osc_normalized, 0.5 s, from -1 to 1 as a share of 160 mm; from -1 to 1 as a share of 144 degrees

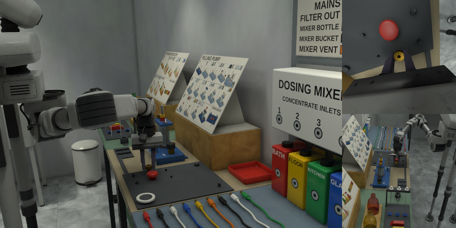R 567 -21 28, -1 0 -100, -99 15 1, 25. Base. Camera 315 -1135 485, 29 93 -23, 95 -31 -5

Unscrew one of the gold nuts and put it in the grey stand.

[-0.001, -0.001, -0.067, 0.000, 0.000, -0.011, 1.00, 0.000, 0.000, 0.000]
